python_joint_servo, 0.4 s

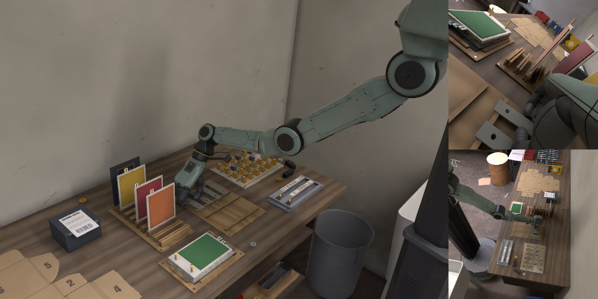R joints -18 41 38 38 -79 -93, 624 311 6, 0 0 -100, -25 97 0, 13, tips 22 33 128, 23 79 131, 8 52 90, -13 48 80. Torso joints 756. Base. Camera -426 928 899, 71 -51 -48, -57 -82 3
arm.servo_j([-0.321, 0.720, 0.666, 0.655, -1.382, -1.630])
arm.gripper.move(0.013)
arm.move_thumb(0.022, 0.033, 0.128)
arm.move_index(0.023, 0.079, 0.131)
arm.move_middle(0.008, 0.052, 0.090)
arm.move_ring(-0.013, 0.048, 0.080)
torso.move(0.756)
base.move(0.000, 0.000, 0.000)

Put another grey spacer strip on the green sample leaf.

arm.servo_j([-0.319, 0.722, 0.660, 0.659, -1.380, -1.634])
arm.gripper.move(0.008)
arm.move_thumb(0.022, 0.034, 0.129)
arm.move_index(0.024, 0.074, 0.129)
